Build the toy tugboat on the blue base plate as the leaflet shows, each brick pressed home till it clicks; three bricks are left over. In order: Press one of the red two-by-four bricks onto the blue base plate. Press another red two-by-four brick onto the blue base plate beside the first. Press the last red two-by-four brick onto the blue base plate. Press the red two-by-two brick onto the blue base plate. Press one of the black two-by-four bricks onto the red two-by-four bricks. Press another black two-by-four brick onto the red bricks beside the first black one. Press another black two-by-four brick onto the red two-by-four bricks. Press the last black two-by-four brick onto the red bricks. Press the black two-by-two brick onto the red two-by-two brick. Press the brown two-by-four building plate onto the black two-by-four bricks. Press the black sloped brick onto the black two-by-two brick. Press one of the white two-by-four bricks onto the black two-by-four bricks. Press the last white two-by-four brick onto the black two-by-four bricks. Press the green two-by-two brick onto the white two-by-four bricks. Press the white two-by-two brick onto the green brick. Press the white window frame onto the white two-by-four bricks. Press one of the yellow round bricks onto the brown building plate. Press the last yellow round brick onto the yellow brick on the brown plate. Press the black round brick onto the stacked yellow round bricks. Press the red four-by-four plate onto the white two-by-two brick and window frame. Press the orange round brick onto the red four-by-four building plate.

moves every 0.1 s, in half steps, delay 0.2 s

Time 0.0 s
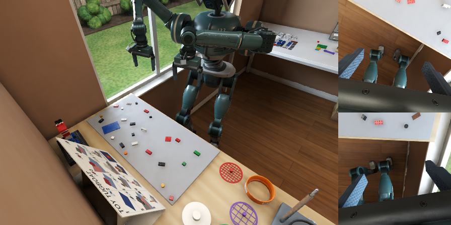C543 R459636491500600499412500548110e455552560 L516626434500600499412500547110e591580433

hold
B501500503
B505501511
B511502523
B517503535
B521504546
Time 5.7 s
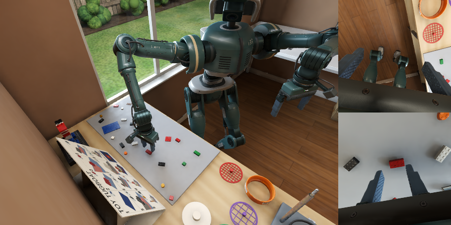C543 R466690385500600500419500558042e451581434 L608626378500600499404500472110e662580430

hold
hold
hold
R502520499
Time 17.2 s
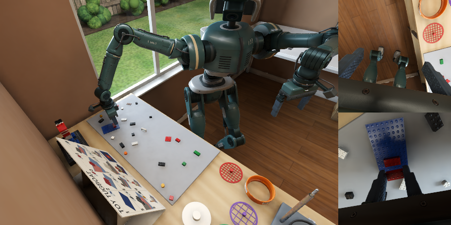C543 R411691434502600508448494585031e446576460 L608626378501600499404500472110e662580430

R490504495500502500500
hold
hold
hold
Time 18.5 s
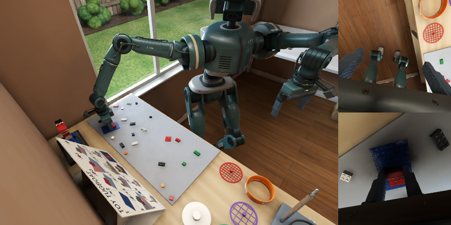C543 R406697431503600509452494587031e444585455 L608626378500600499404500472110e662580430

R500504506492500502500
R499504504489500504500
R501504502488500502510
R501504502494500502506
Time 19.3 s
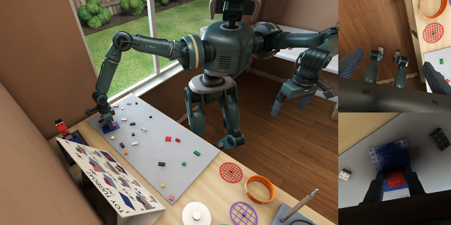C543 R406698432500600500452500588037e444583459 L608626378500600499404500472110e662580430

R499476498
R500480500498500501500
R500492500
hold
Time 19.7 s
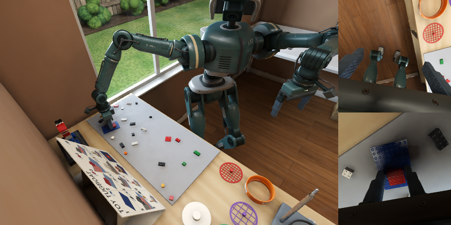C543 R406695431500600500452500588037e444582460 L608626378501600499404500472110e662580430

R500500500
R500500500500500500479
hold
hold
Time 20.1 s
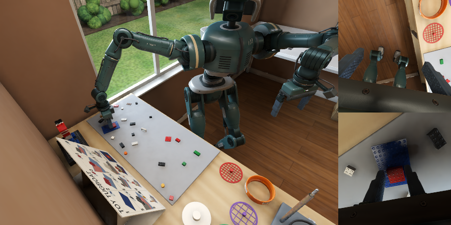C543 R406694432500600499452501588037e445581461 L608626378501600499404500472110e662580430

hold
hold
hold
R500504500
R502512499
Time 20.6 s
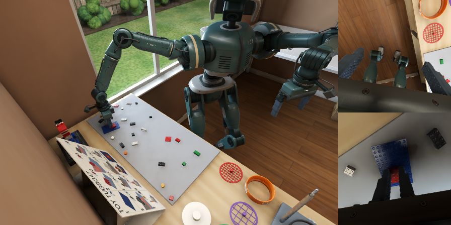C543 R406694432500600499452501588016e445581461 L608626378501600499404500472110e662580430

R504524499
R506534500502500499500
R508542499
R508542499
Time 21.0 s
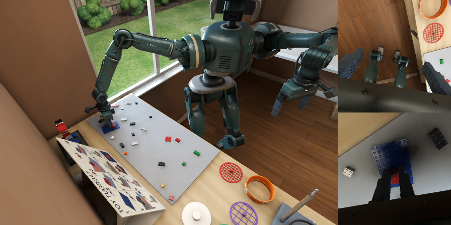C543 R406695432499600499452501588016e444582460 L609626378500600499404500472110e662580430

hold
hold
R504522499501500497500
R502502499500500500500
R500494500500500500500
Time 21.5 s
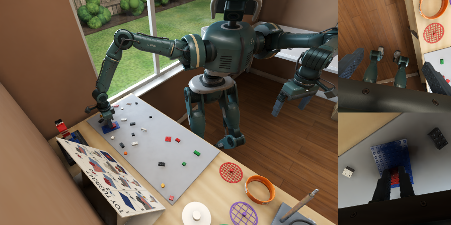C543 R406695432499600499452500588016e444583460 L609627378500600499404500472110e662580430

R501486504499498498500
R500478525503482495500
R498476551504466494526
R495478575506450492500
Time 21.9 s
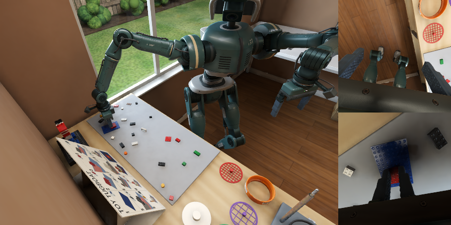C543 R407694432500600499451501587016e445581461 L608626378501600499404500472110e662580430

R495482592510440491500
R492488604512436492500
R492496604512436492500
R492502604513434494500
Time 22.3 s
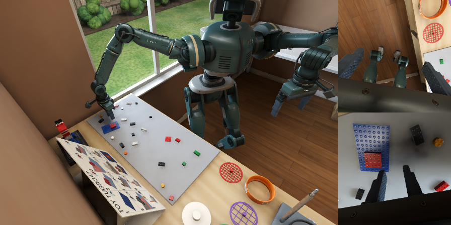C543 R406689449505600506421500562041e446578473 L608626378500600499404500472110e662580430

R492510597513438496500
R493514580511448496500
R492516559509460497500
R495512531506478500500
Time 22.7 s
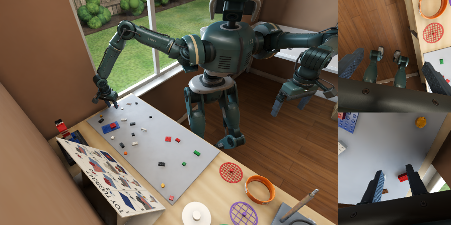C543 R404690468504599516403500525042e447579480 L608626378500600499404500472110e662580430

R499504511
hold
hold
R502520499
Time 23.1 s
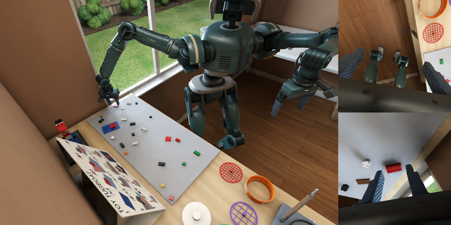C543 R403692477501598521400500506042e447580482 L608626378500600499404500472110e662580430

R503536501e489522487
R502532499e492520488
R500516500e496510493
R500506500
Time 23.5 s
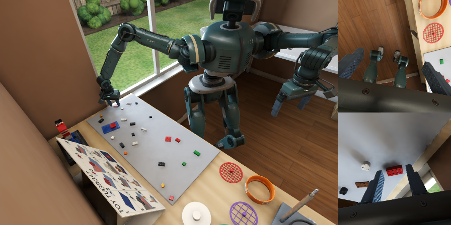C543 R404696477501598521400500507042e446583481 L608626378500600499404500472110e662580430

hold
hold
R500500500500500500460
R500500500500500500460
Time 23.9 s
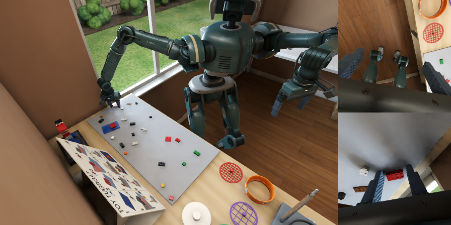C543 R404698477501598521400500507042e445584480 L608626378500600499404500472110e662580430

R500500500500500500463
hold
hold
R500494500
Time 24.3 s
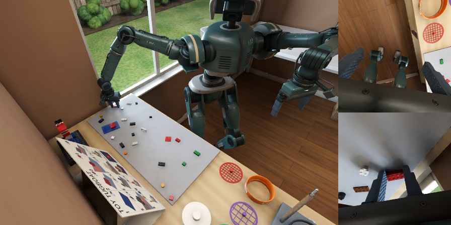C543 R404698477501598521400500507031e445584480 L608626378501600499404500472110e662580430

R500490500500502500500
R499494492500516500500
R500498481500532500500
R498500475500538500500
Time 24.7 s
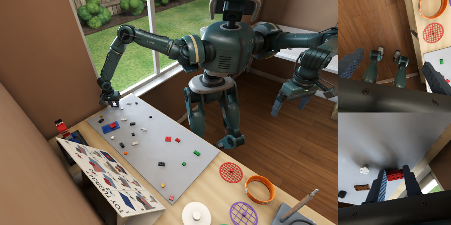C543 R404697477502598521400500509031e446583480 L608626378501600499404500472110e662580430

R497500478500538500500
R499504485498524501500
R501506496
R500506500
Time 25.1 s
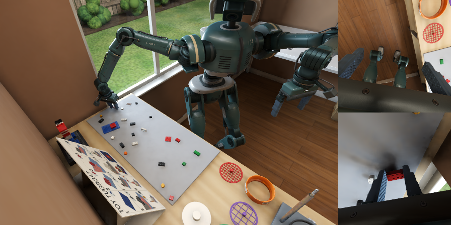C543 R403697472507598520406500534031e445585477 L608626378501600499404500472110e662580430

R500506500500500500511
hold
hold
hold
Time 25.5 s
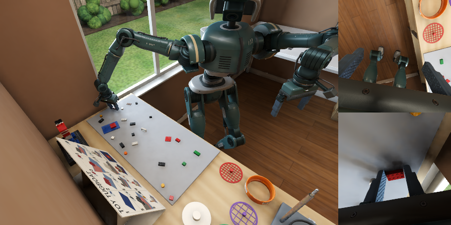C543 R403698472507598519407500536039e444586477 L608626378501600499404500472110e662580430

R498496501
R500482500
R500468500
R501476502
hold
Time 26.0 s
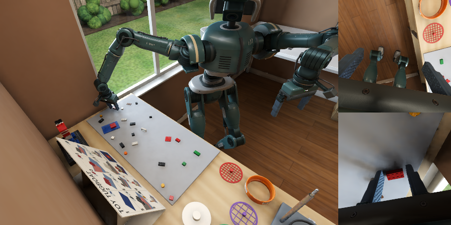C543 R403697472507598519407500536042e445585477 L608626378501600499404500472110e662580430

hold
hold
hold
R500494500489500504500
R501492502477500507500
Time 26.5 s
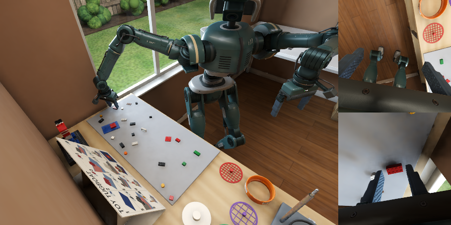C543 R403694472507598519407500536042e445583478 L608626378501600499404500472110e662580430

R504498505474500511500
R503506503476500510500
R500506500485500505500
hold
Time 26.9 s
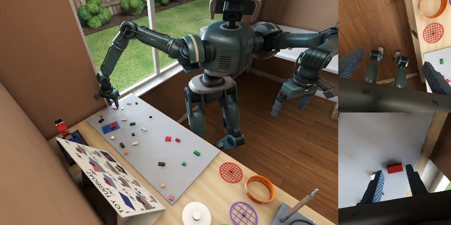C543 R404693472501600504407500536042e448581487 L608626378500600499404500472110e662580430

hold
hold
hold
R500514500
R500528500e490518489
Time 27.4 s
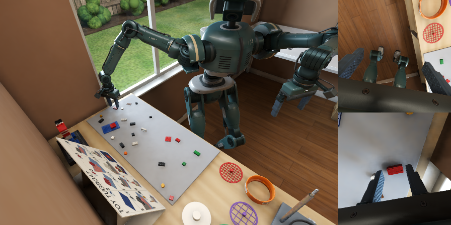C543 R404694472500600500407500536042e450582491 L608626378501600499404500472110e662580430

R499526498
R500514500501500502460
R501504502501500502460
R500502500500500500464
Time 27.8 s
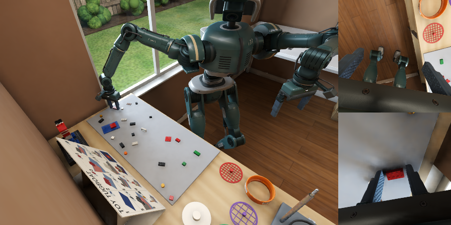C543 R403698472500600500407500536040e448585490 L608626378501600499404500472110e662580430

hold
R500498500
R500482500
R499464496500502500500
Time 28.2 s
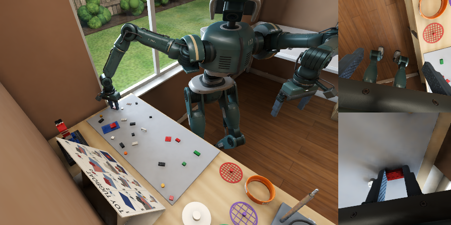C543 R404698472500600500407500536031e448585490 L608626378500600499404500472110e662580430

R498460469501516497500
R498470435501532496500
R499482401502546493500
R497488383501554491500
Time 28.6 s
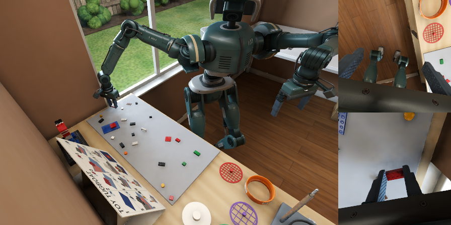C543 R403691466501600500411501547031e448580486 L608626378501600499404500472110e662580430

R498500372499558492500
R495510377498558494500
R496520398498548494500e485538448
R498522425498536494500e487544475
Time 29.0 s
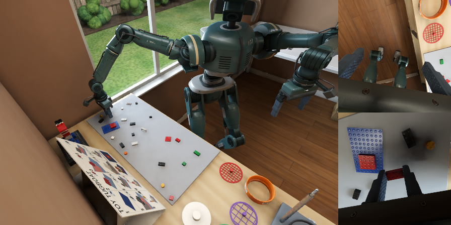C543 R403690443507600499434505575031e445581473 L608626378501600499404500472110e662580430

R499514458497520499500
R498504488500508500500
R500500500
hold
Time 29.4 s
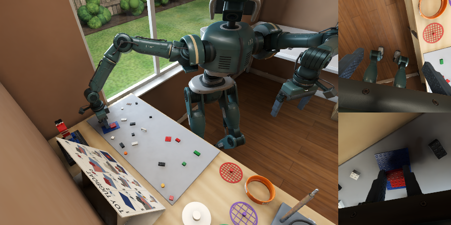C543 R402693430509600496452508587031e442589465 L608626378501600499404500472110e662580430

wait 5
R499500503
hold
hold
hold
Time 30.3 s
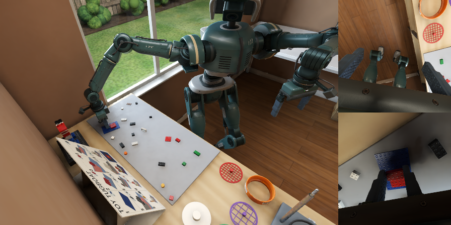C543 R402693430509599497452507587031e442589465 L608626378501600499404500472110e662580430

R500510500
R500520500
R501520497499500498500
R502512499
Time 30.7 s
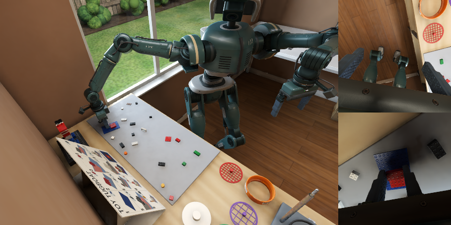C543 R402695430510599497452507587031e442590465 L608626378500600499404500472110e662580430

R503506503
R506502504
R507502502
R506504498
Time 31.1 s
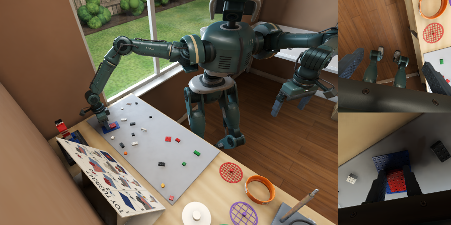C543 R402697430510599496452508588031e442591464 L608626378500600499404500472110e662580430

R505504496504500505500
R505504496503500509500
R503504497504500511500
R500504500503500509510
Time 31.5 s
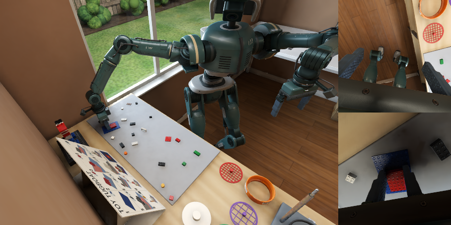C543 R403697430508600498452506588031e442590464 L608626378500600499404500472110e662580430

R500504500502500508506
hold
hold
R500496500
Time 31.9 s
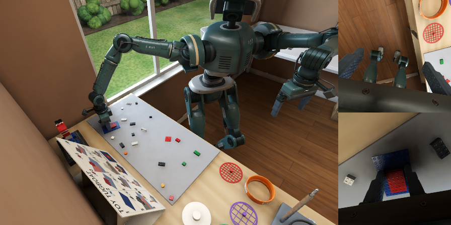C543 R403697430501600500452501588037e443588463 L608627378501600499404500472110e662580430

R498486501
R498476501498500501500
R500480500
hold
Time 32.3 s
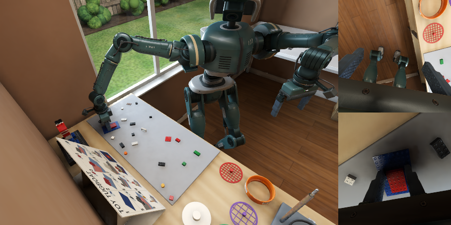C543 R403695430500600500452500588037e443586464 L608626378501600499404500472110e662580430

hold
R498500501500500500479
hold
hold
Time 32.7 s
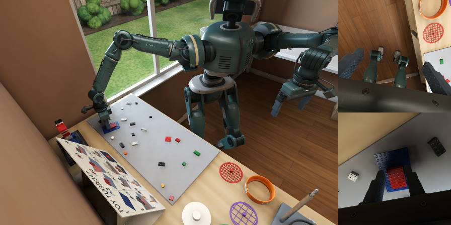C543 R403694430500600499452501588036e443585465 L608626378501600499404500472110e662580430

hold
R500502500
R502508499
R502518499
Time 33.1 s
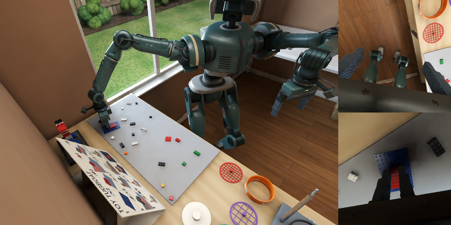C543 R403694430500600499452501588016e443585465 L608626378501600499404500472110e662580430

R504528501
R504536501502498499500
R506540500
R496506499500500500500
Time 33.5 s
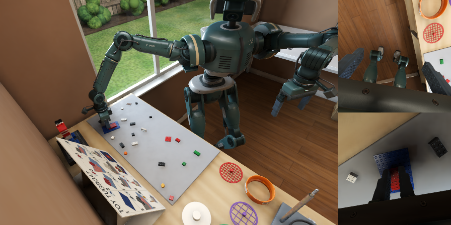C543 R403695430500600498452501588016e443586464 L609626378500600499404500472110e662580430

hold
hold
hold
R497506499500500500500
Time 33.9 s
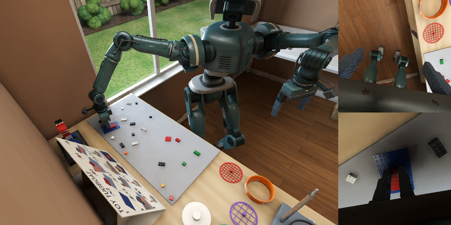C543 R403695430500600499452501588015e443586464 L608627378500600499404500472110e662580430

hold
R499504498
R499502498
hold
R502502499
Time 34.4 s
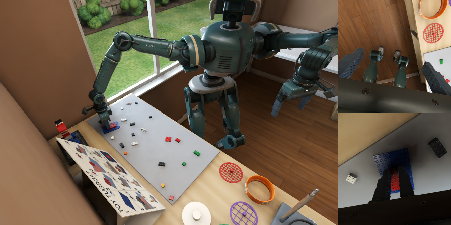C543 R403695430500600499452501588015e443586464 L608626378500600499404500472110e662580430

R502500499
R502496499
R503490497
R518484479498494501500
R540482455499488503510
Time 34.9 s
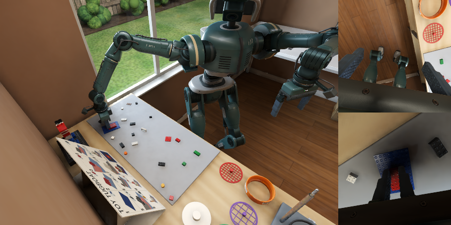C543 R403695430500600499452501588016e443585464 L608626378501600499404500472110e662580430

R564486431499484503500
R578490416497480505500
R583492407497478505500
R583492407497478503500
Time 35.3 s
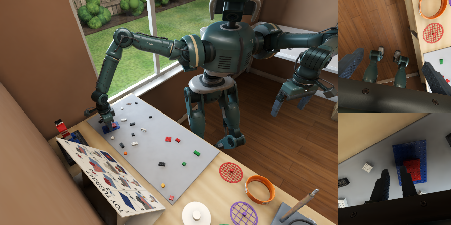C543 R411691421498600498446501584025e444582462 L608626378501600499404500472110e662580430

R583494407497480503500
R583496407497480503500
R585498407495478504500
R583498407495478504500
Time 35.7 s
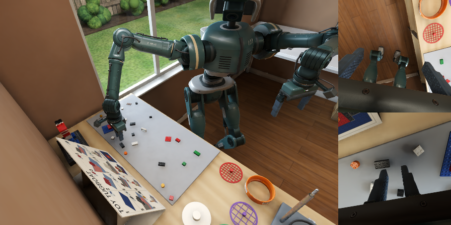C543 R429690401495600495433500574026e445581455 L608626378501600499404500472110e662580430

R585500407494478502500
R583500407496478501500
R583500407497480503500
R583500405495480504500
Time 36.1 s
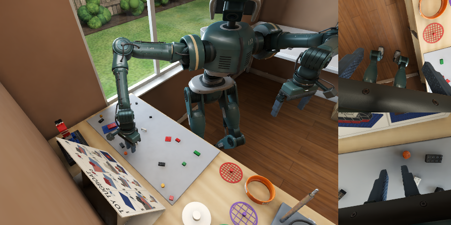C543 R447689381494599491422501562026e444590446 L608626378501600499404500472110e662580430

R585502407494478502500
R585504407494478502500
R585504407494478502500
R585506407495478504500e558576426
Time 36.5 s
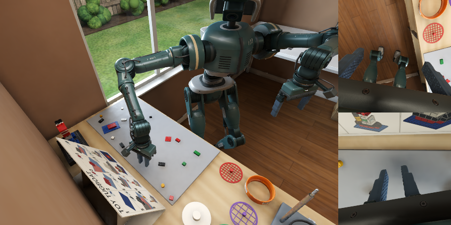C543 R465689361494599488413500549026e446610435 L608626378501600499404500472110e662580430

R585508407492478502500
R584510409492480502500
R570512424494482502500
R555514442496486501500
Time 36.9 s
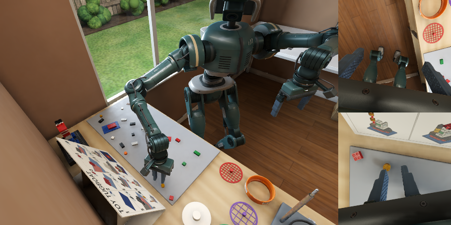C543 R483690341494598483406501535026e458627420 L608626378501600499404500472110e662580430

R527510468498492501500
R510504491
hold
hold
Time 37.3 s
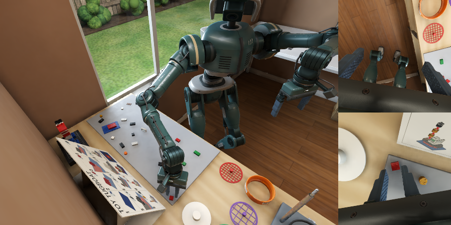C543 R495692329495598480403500525026e470634409 L608626378501600499404500472110e662580430

hold
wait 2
R499502498
hold
hold
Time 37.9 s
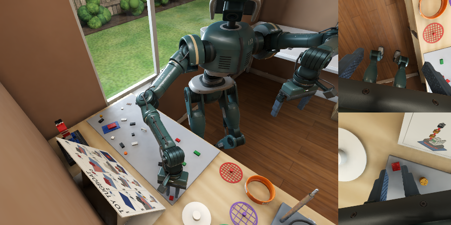C543 R495692329495598480403500525026e470634409 L608626378501600499404500472110e662580430

hold
R498512501
R495526504500502500500
R495526504
R499514503
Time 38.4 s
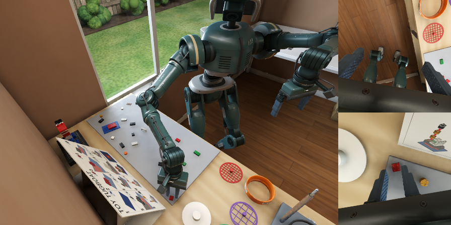C543 R495693328495598480403500525026e470634409 L608626378500600499404500472110e662580430

hold
R502502499
R500502500500500500474
R500500500
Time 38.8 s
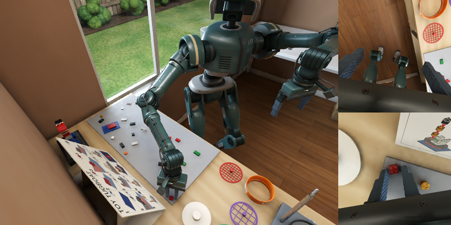C543 R494697329495598480403500526026e470635410 L608626378500600499404500472110e662580430

hold
hold
hold
R500496500
